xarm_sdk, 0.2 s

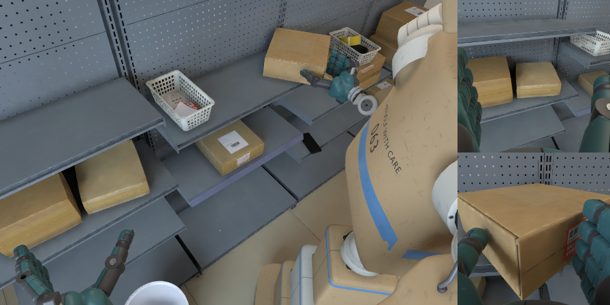R 116 -718 430, 65 -76 1, -76 -65 0, 122, tips 0 -76 180, 43 72 184, 14 72 184, -14 72 184, -43 72 184. L 676 197 536, 43 -90 -12, -90 -43 3, 156, tips 0 97 180, 43 -93 183, 14 -93 183, -14 -93 183, -43 -93 183. Camera 345 425 1174, 8 -65 -76, -99 -14 2
right.set_servo_cartesian([115.6, -718.1, 430.1, -40.6, -89.6, 170.8])
right.set_gripper_position(662)
right.move_thumb(0.0, -75.7, 180.1)
right.move_index(42.7, 71.9, 183.8)
right.move_middle(14.2, 71.9, 183.8)
right.move_ring(-14.2, 71.9, 183.8)
right.move_little(-42.7, 71.9, 183.8)
left.set_servo_cartesian([676.1, 197.1, 536.3, 164.6, -82.9, -49.1])
left.set_gripper_position(850)
left.move_thumb(0.0, 96.6, 180.2)
left.move_index(42.7, -93.4, 183.4)
left.move_middle(14.2, -93.4, 183.4)
left.move_ring(-14.2, -93.4, 183.4)
left.move_little(-42.7, -93.4, 183.4)

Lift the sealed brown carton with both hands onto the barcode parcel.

right.set_servo_cartesian([104.2, -698.9, 428.1, 37.9, -89.4, 91.8])
right.set_gripper_position(687)
right.move_thumb(0.0, -77.7, 181.1)
right.move_index(42.7, 74.9, 183.8)
right.move_middle(14.2, 74.9, 183.8)
right.move_ring(-14.2, 74.9, 183.8)
right.move_little(-42.7, 74.9, 183.8)
left.set_servo_cartesian([676.1, 196.2, 536.4, 164.8, -82.9, -49.3])
